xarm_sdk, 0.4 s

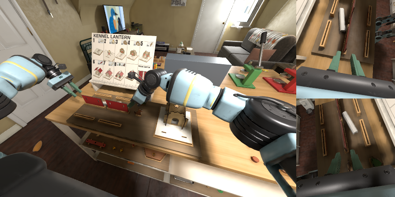R 544 202 906, 1 59 -81, 100 0 1, 28. L 542 548 902, 0 -60 -80, -100 0 -1, 28. Base. Head 15 42. Camera 211 22 1269, 72 19 -67, 26 -97 0
right.set_servo_cartesian([543.9, 202.2, 905.7, 179.1, -36.4, 90.8])
right.set_gripper_position(217)
left.set_servo_cartesian([542.4, 548.0, 901.6, -179.5, -37.0, -90.4])
left.set_gripper_position(220)
base.move(0.0, 0.0, 0.0)
head.move(15.0, 42.0)

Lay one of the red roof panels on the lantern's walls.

right.set_servo_cartesian([544.4, 203.0, 898.5, 178.9, -36.5, 90.8])
left.set_servo_cartesian([542.8, 546.5, 901.1, -179.6, -36.8, -90.4])
base.move(0.0, 0.2, 0.0)
